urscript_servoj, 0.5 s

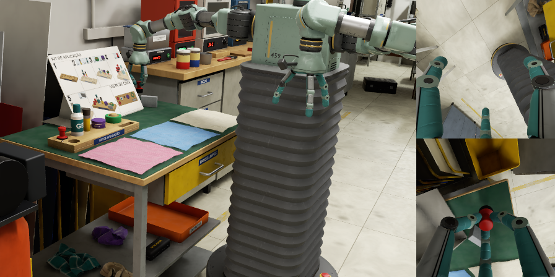R joints 89 123 -119 44 -91 82 -60, -130 -806 893, 0 0 -100, -69 73 0, 20, tips 0 -17 146, 15 9 147, -17 9 147. L joints 95 42 -82 119 -122 121 -54, 417 175 1065, 0 0 -100, 0 -100 0, 142, tips 0 82 147, 71 -41 147, -71 -41 147. Torso joints 403. Base. Camera 1721 597 1382, -83 -46 -31, -50 87 6
servoj([1.5538, 2.1463, -2.0824, 0.7750, -1.5875, 1.4390, -1.0437]) # right
rq_move(219) # right
set_thumb([0.000, -0.017, 0.146]) # right
set_index([0.015, 0.009, 0.147]) # right
set_middle([-0.017, 0.009, 0.147]) # right
servoj([1.6641, 0.7375, -1.4335, 2.0823, -2.1364, 2.1151, -0.9349]) # left
rq_move(0) # left
set_thumb([0.000, 0.082, 0.147]) # left
set_index([0.071, -0.041, 0.147]) # left
set_middle([-0.071, -0.041, 0.147]) # left
set_torso([0.403])
set_base([0.000, 0.000, 0.0000])

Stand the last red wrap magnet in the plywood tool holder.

servoj([1.3167, 2.3645, -1.8375, 1.4142, -1.6946, 1.3807, -0.7856]) # right
rq_move(246) # right
set_thumb([0.000, -0.005, 0.141]) # right
set_index([-0.002, 0.000, 0.138]) # right
set_middle([0.000, 0.001, 0.138]) # right
servoj([1.6629, 0.7365, -1.4341, 2.0814, -2.1372, 2.1141, -0.9345]) # left
set_base([0.000, 0.000, 0.0002])
